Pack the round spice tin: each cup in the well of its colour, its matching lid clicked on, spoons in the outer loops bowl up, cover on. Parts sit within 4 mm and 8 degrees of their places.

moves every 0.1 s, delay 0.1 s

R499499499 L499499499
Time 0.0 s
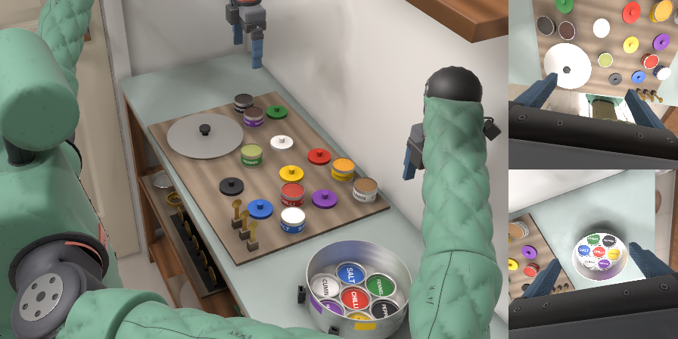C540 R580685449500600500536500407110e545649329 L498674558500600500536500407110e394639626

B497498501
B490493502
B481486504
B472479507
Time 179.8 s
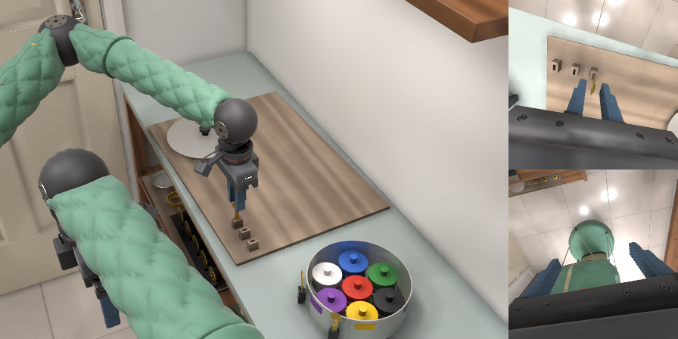C540 R445683392500600500545500411110e508625285 L493726489500600500454500589023e391667562

hold
hold
hold
hold
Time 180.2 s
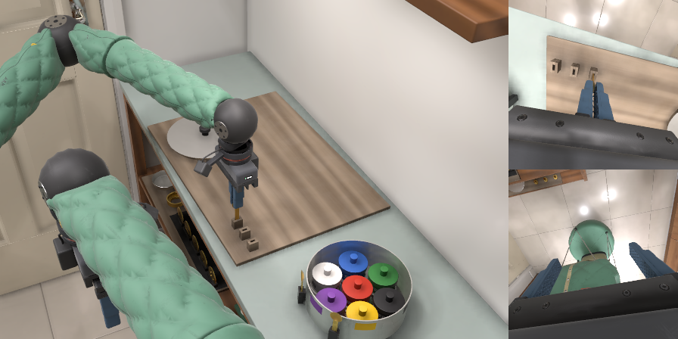C540 R445683392500600500545500411110e508625285 L493727489500600500454500589004e391667562

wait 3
L499486499
L500473499e503490497
L501463498500497500500e504483495
L503458497501492500500e507481493
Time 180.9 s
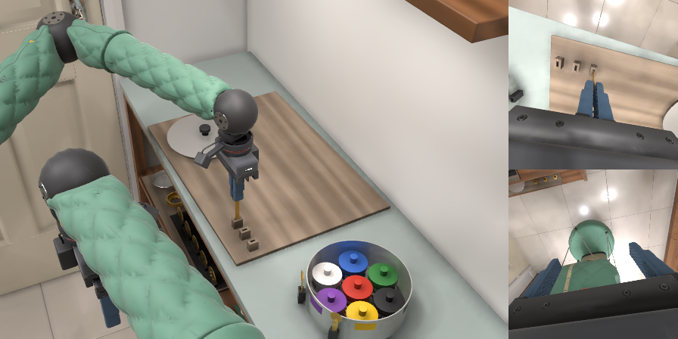C540 R445683392500600500545500411110e508625285 L493719489500600500454500589004e390665562

L505465495501487500500e510484492
L508477494500484500500e512489492
L509486494500482500500e512492493
L509490494500481500500e513494493
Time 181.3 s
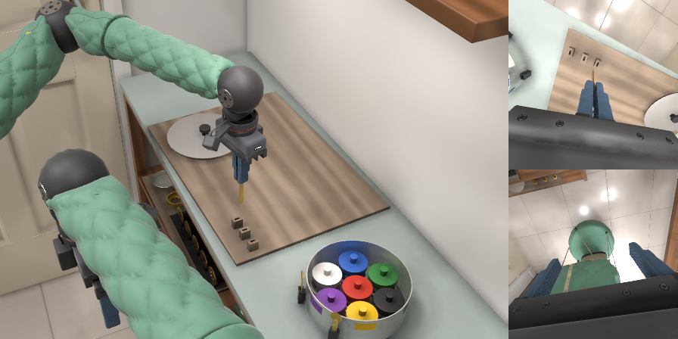C540 R445683392500600500545500411110e508625285 L496707487500600500437500577004e392657559

L508493494500481500500e513495493
L508495494500481500500e513496493
L508495494500481500500e513496493
L509496493500482500500e513496493
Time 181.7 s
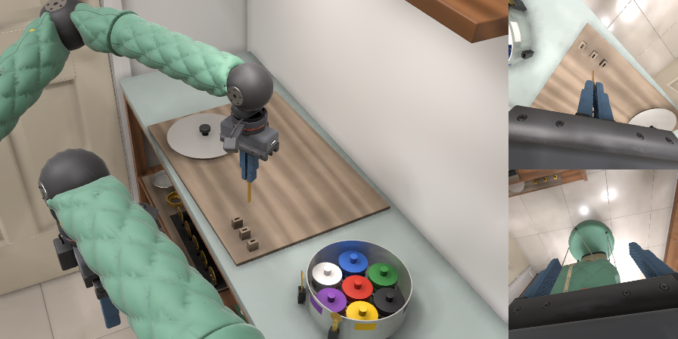C540 R445683392500600500545500411110e508625285 L500704485500600500417500556004e396653557

L509497493500482499500
L508498494500481499500
L508498495500481500500
L509499494500481500500
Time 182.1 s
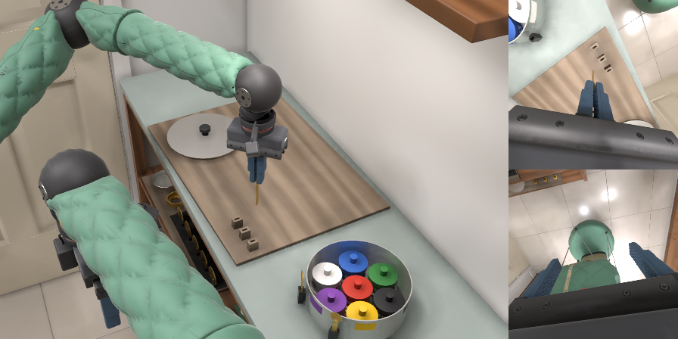C540 R445683392500600500545500411110e508625285 L504704482500600500405500531004e400651554

L509499494500482500500e513496492
L508499494500482500500e512495492
L508498494500482500500e512496492
L508498494500481500500e513497492
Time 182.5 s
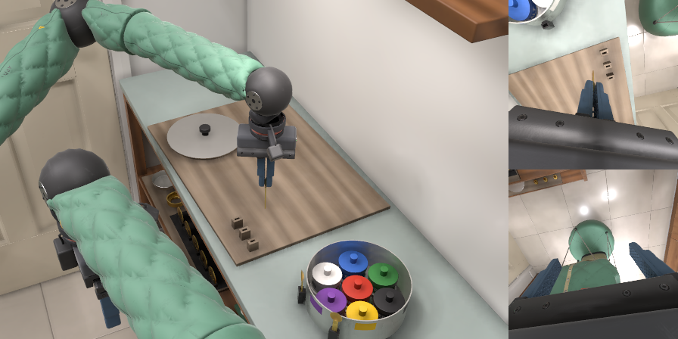C540 R445683392500600500545500411110e508625285 L509704480500600500400500503004e404648551

L508498494500481500500e513498492
L508499494500482499500e512498492
L508499494500482499500
L508498494500481500500
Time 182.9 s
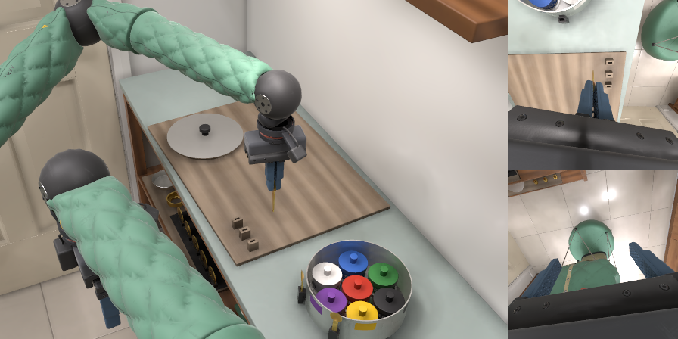C540 R445683392500600500545500411110e508625285 L513704477500600500403500475004e408646548

L508498494500481500500
L509499494500481500500e513497491
L508499495500482500500e512496491
L508498495500482500500e512497491
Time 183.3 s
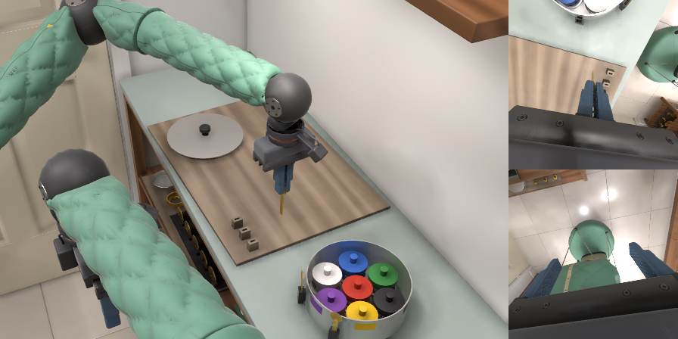C540 R445683392500600500545500411110e508625285 L517704475500600500414500448004e412644545

L508498494500481499500e512498491
L508498494500482499500e512498491
L508499495500482500500e513499491
L508499495500481500500e513499490
